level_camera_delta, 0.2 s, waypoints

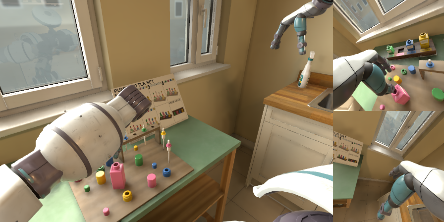R 500 136 815, 0 100 0, -24 0 97, 119, tips 21 -14 152, 30 130 154, 6 130 155. L -223 446 535, -5 100 2, 99 5 -15, 43, tips 21 -26 154, 34 -90 155, 9 -90 155. Base. Camera 1455, -1 46 89, 100 2 0

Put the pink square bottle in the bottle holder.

R499499499 L508502497498494500501t500500500i500500500 B500500500
